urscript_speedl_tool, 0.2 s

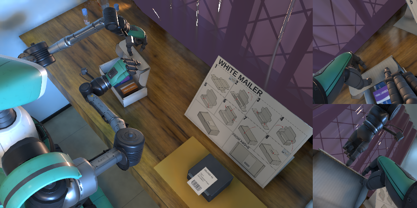R -80 1021 852, 74 48 47, 40 -88 26, 1, tips 15 36 124, 16 58 126, 7 45 63, -10 43 55, -22 42 50. L -83 1011 925, -8 100 -5, -84 -9 -54, 19, tips 15 -23 125, 15 -70 125, 6 -44 75, -10 -40 67, -22 -39 60. Base. Camera 1185, 0 84 55, 100 0 0

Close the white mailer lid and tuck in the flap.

speedl(in_tool([-0.076, -0.058, -0.133, 0.48, 0.06, -0.06]), a=5) # right
rq_move(239) # right
set_thumb([0.000, -0.019, 0.001]) # right
set_index([0.000, 0.005, -0.002]) # right
set_middle([0.000, -0.003, 0.013]) # right
set_ring([0.000, -0.009, 0.016]) # right
set_little([0.000, -0.013, 0.018]) # right
speedl(in_tool([-0.001, 0.010, 0.013, -0.18, 0.00, -0.01]), a=5) # left
rq_move(215) # left
set_thumb([0.005, -0.016, -0.004]) # left
set_index([0.000, 0.000, 0.000]) # left
set_middle([0.000, 0.000, 0.000]) # left
set_ring([0.000, 0.000, 0.000]) # left
set_little([0.000, 0.000, 0.000]) # left
set_base([0.000, 0.000, 0.00])
